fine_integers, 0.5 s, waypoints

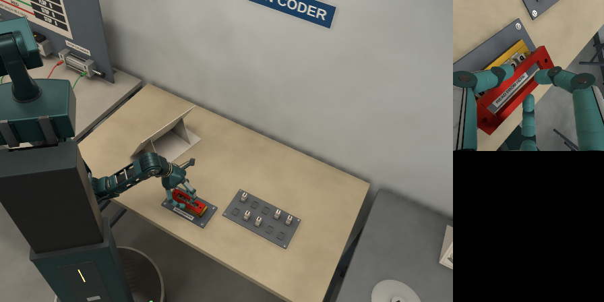R 25 -404 84, -43 -45 -78, -90 32 31, 38, tips 0 -31 152, 16 9 147, -28 16 152. Base. Camera -797 -278 1343, 62 -19 -76, -22 -97 7
2476,-40409,8393,15266,-19497,1282,3790,0,-3119,15178,1557,899,14737,-2821,1629,15166,0,0,0

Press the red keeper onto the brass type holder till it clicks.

2993,-40784,8172,15301,-19481,1327,2337,0,-2058,14838,1573,943,14799,-1520,828,14664,0,0,2
